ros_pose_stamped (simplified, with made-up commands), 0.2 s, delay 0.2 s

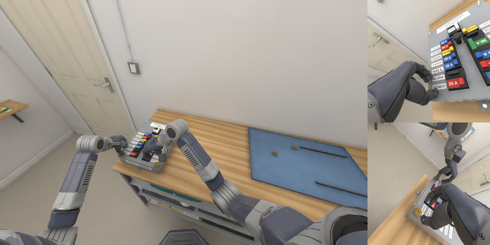R 441 119 138, 0 0 -100, 23 97 0, 35, tips 15 22 124, 24 72 125, 6 72 125, -10 40 66, -22 39 60. L 533 318 86, 0 0 -100, -100 1 0, 27, tips 23 -29 123, 24 -71 125, 6 -72 125, -10 -40 66, -21 -39 59. Base. Head -3 43. Camera 117 -4 671, 73 -4 -68, -5 -100 0
right_pose: {position: {x: 0.4408, y: 0.1194, z: 0.1383}, orientation: {x: -0.116, y: -0.993, z: -0.002, w: 0.000}}
right_gripper: {position: 0.0349}
right_thumb: {thumb_x: 0.0151, thumb_y: 0.0221, thumb_z: 0.1245}
right_index: {index_x: 0.0237, index_y: 0.0721, index_z: 0.1250}
right_middle: {middle_x: 0.0062, middle_y: 0.0719, middle_z: 0.1253}
right_ring: {ring_x: -0.0100, ring_y: 0.0403, ring_z: 0.0660}
right_little: {little_x: -0.0215, little_y: 0.0388, little_z: 0.0597}
left_pose: {position: {x: 0.5334, y: 0.3175, z: 0.0862}, orientation: {x: -0.704, y: 0.710, z: -0.001, w: 0.002}}
left_gripper: {position: 0.0273}
left_thumb: {thumb_x: 0.0232, thumb_y: -0.0291, thumb_z: 0.1233}
left_index: {index_x: 0.0238, index_y: -0.0713, index_z: 0.1255}
left_middle: {middle_x: 0.0063, middle_y: -0.0716, middle_z: 0.1254}
left_ring: {ring_x: -0.0096, ring_y: -0.0400, ring_z: 0.0661}
left_little: {little_x: -0.0211, little_y: -0.0388, little_z: 0.0593}
base: {forward: 0.0000, left: 0.0000, turn_left: 0.000}
head: {pan: -0.051, tilt: 0.749}

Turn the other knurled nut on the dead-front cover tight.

right_pose: {position: {x: 0.4409, y: 0.1198, z: 0.1385}, orientation: {x: -0.116, y: -0.993, z: -0.002, w: 0.000}}
right_gripper: {position: 0.0348}
right_thumb: {thumb_x: 0.0152, thumb_y: 0.0215, thumb_z: 0.1248}
right_index: {index_x: 0.0237, index_y: 0.0717, index_z: 0.1255}
right_middle: {middle_x: 0.0062, middle_y: 0.0725, middle_z: 0.1254}
right_ring: {ring_x: -0.0100, ring_y: 0.0403, ring_z: 0.0661}
right_little: {little_x: -0.0213, little_y: 0.0389, little_z: 0.0598}
left_pose: {position: {x: 0.5344, y: 0.3376, z: 0.0848}, orientation: {x: -0.705, y: 0.709, z: 0.001, w: 0.001}}
left_gripper: {position: 0.0407}
left_thumb: {thumb_x: 0.0135, thumb_y: -0.0160, thumb_z: 0.1247}
left_middle: {middle_x: 0.0063, middle_y: -0.0723, middle_z: 0.1254}
left_ring: {ring_x: -0.0096, ring_y: -0.0400, ring_z: 0.0662}
left_little: {little_x: -0.0215, little_y: -0.0395, little_z: 0.0585}
base: {forward: -0.0002, left: 0.0000, turn_left: 0.001}
